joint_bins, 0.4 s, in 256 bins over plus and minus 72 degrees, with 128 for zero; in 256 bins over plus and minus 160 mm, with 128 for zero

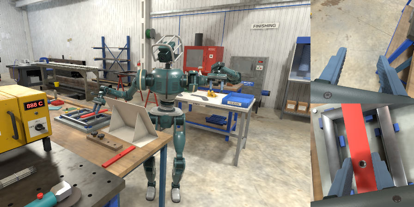R joints -46 25 71 125 -122 81 1, 190 -588 101, 47 -27 -84, -50 -86 -1, 30. L joints 118 72 -93 116 -106 60 40, 535 289 396, 83 -17 -53, -19 -98 1, 49. Torso joints 434. Base. Camera 1632 16 619, -96 -7 -28, -8 100 2

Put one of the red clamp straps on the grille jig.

128 129 126 127 127 128 129 1 128 128 128 128 128 128 128 114 128 128 128 128
